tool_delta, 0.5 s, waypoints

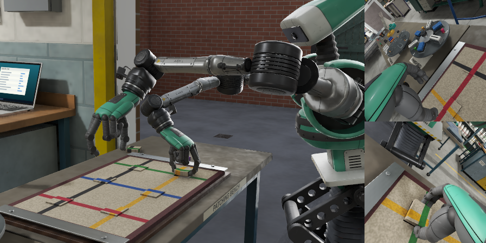R 12 406 1255, 2 100 -1, 88 -3 -47, 47, tips 15 15 125, 24 77 125, 6 78 126, -10 40 64, -22 39 59. L -169 264 973, -2 100 -2, 75 2 66, 62, tips 15 -9 124, 24 -85 126, 7 -85 126, -9 -40 66, -21 -39 59. Base. Camera 1248, 0 20 98, 100 -2 0

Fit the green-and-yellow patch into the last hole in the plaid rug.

R500500504500500500499t500500500i500499500m500499500r500500500l500500500 L500500500500500500499t500500500i500500500m500500500r500500499l501500499 B500500500
